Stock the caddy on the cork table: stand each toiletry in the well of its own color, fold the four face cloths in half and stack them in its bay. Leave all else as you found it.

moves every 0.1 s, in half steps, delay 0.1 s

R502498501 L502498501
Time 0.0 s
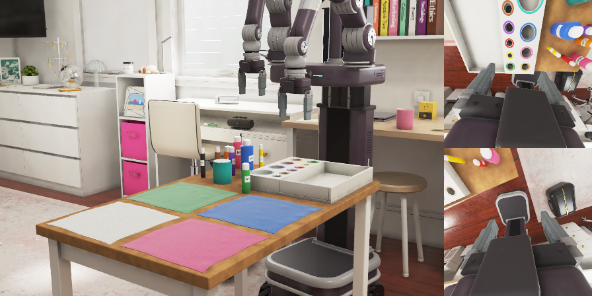C511 R527555789500600500431500572094e543437817 L558569708501600501431500573094e586455737

B501500495
B504500482
B509500464
B513499449
B516499438
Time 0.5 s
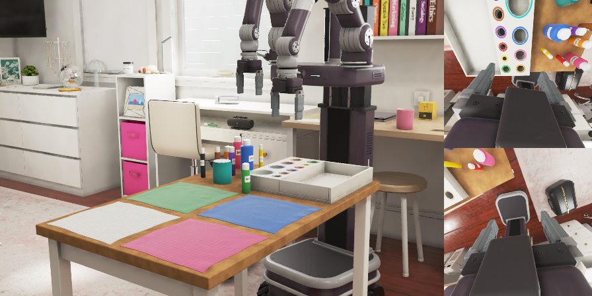C511 R522555794499600500438500578094e540437820 L545569710500600501438500579094e575455737

B517499432
B517499431
B516499437
B513499448
B509500463
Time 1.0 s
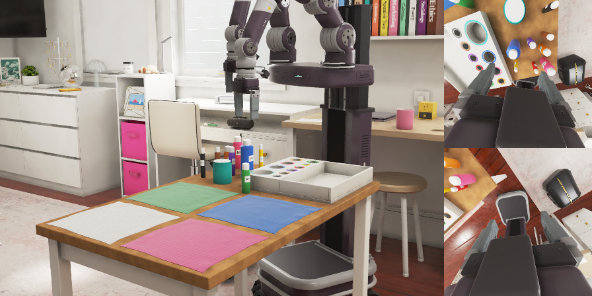C511 R509555809500600500457500590094e534436831 L513569722501600501458500591094e550455742

B505500480
hold
hold
L502498501
hold
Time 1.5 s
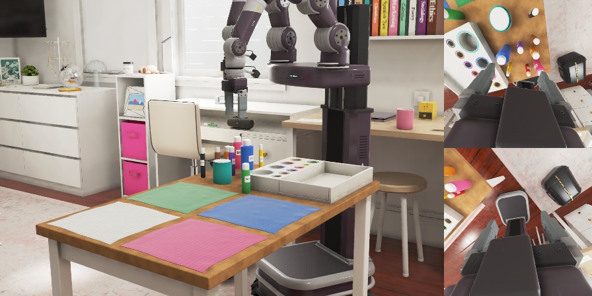C511 R508555812499600500461500592094e533436832 L509569725501600501461500592094e546455743

R499500502
hold
hold
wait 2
R502504501
R502510501e498512499 Le503504502
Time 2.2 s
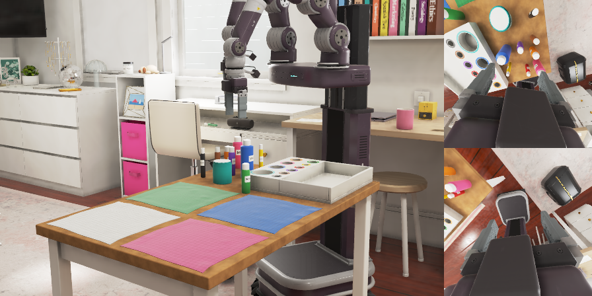C511 R508555812500600500461500592094e533437832 L509569725501600501461500592094e546455743

R502516501e502520501 L502496501e509508504
R502522501e502526501 Le513510506
R502528501e500530500 Le513512506
R502532501e500536500 Le513514506
R502536501e500538500 Le514516508
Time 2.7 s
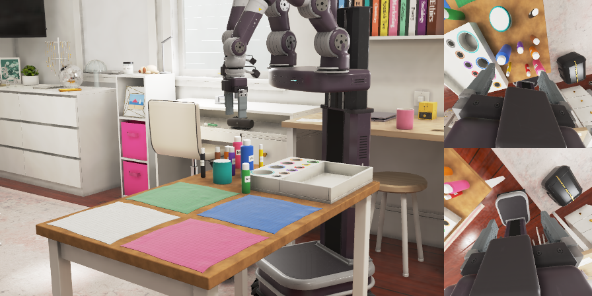C511 R508561812500600500461500592094e533444832 L509569725501600500461500592094e549457744

R502538501e498540499 Le516518509
R502542501e497542498 Le516520509
R502542501e497542498 Le516520509
R502540501e498542499 Le514520508
R502538501e498540499 Le514520508
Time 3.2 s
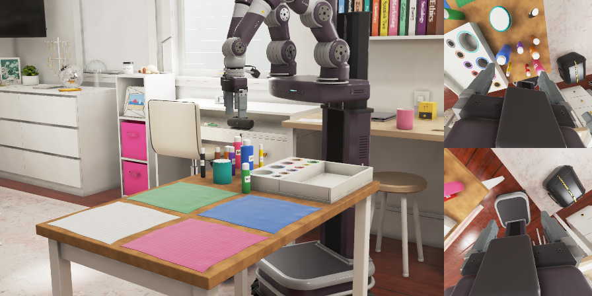C511 R508572812500600500461500592094e532455832 L509569725501600501461500592094e553462747

R502536501e500536500 Le514520508
R500532503e502534501 L502500501e514522508
R500526503e504530505 Le513522506
R502520501e503524502 Le509518504
R502514501e502516501 Le505510503
